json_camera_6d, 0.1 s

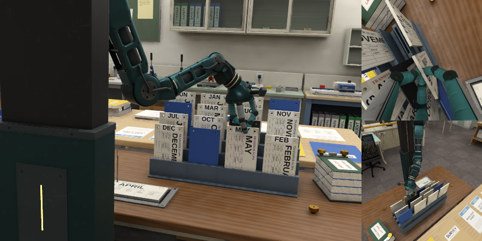R 216 25 1240, 21 96 21, -94 25 -22, 1, tips 0 -6 151, 13 7 152, -5 3 152. Base. Camera 461, 4 -98 -19
{"arm": {"position": [0.216, 0.025, 1.240], "rotation": [0.261, 0.149, -0.954, -0.942, 0.253, -0.218], "gripper": 0.001, "thumb": [0.000, -0.006, 0.151], "index": [0.013, 0.007, 0.152], "middle": [-0.005, 0.003, 0.152]}, "base": [0.000, 0.000, 0.000]}

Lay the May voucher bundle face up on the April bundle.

{"arm": {"position": [0.216, 0.024, 1.239], "rotation": [0.261, 0.149, -0.954, -0.942, 0.254, -0.218], "gripper": 0.021, "thumb": [0.000, 0.014, 0.138], "index": [-0.016, -0.009, 0.131], "middle": [0.021, -0.012, 0.129]}, "base": [0.000, 0.000, 0.000]}
